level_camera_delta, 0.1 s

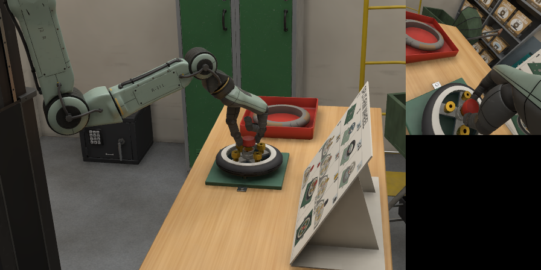R 88 709 1561, 0 100 0, 98 0 22, 15, tips 19 32 148, 21 80 150, 8 52 82, -13 48 73. Camera 804, -2 41 91, 100 5 0

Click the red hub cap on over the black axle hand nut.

R500518499500500501486t506542482i507459481m500500497r500501497
